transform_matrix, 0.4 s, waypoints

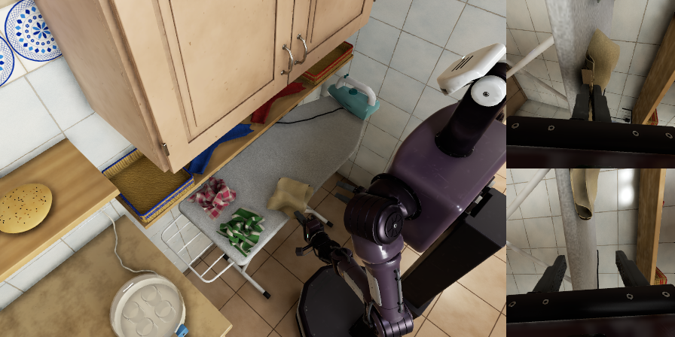R 321 -108 913, 97 20 -12, 12 2 99, 70. L 356 97 910, 93 -23 -27, 26 -7 96, 4. Base. Camera -28 653 2140, 44 -38 -81, -67 -74 -2
right matrix: -0.204 0.120 0.972 0.321 0.979 0.019 0.204 -0.108 0.006 0.993 -0.121 0.913; gripper: 0.070
left matrix: 0.239 0.262 0.935 0.356 0.971 -0.065 -0.230 0.097 0.001 0.963 -0.270 0.910; gripper: 0.004
base: 0.000 0.000 0.000

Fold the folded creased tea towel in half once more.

right matrix: -0.222 0.052 0.974 0.312 0.975 0.011 0.222 -0.086 0.001 0.999 -0.054 0.896
left matrix: 0.285 0.150 0.947 0.336 0.959 -0.050 -0.281 0.092 0.005 0.987 -0.158 0.902; gripper: 0.000
